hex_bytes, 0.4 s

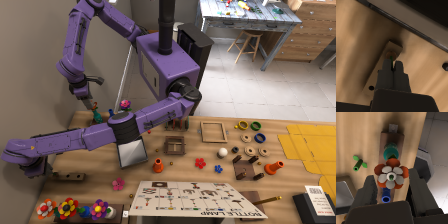R -345 631 495, 0 100 0, -29 0 96, 48. L -467 732 195, -10 99 -3, -29 0 96, 5. Base. Camera 833, 4 81 58, 100 -5 0

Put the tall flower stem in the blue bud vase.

8D0BE77F78008008007BF60E99061E800800800FFF800800800
